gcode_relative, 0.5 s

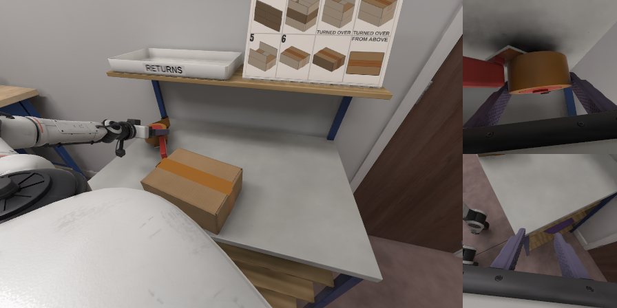R 561 -112 986, 1 61 -79, 100 -1 0, 56. L 332 838 865, 69 52 -50, -60 80 0, 107. Base. Head 49 39. Camera 127 65 1302, 51 58 -63, 75 -66 0

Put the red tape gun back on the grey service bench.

T2 G91 G1 X20.1 Y3.6 Z-0.8 A0.0 B-0.1 C13.9 S96.7
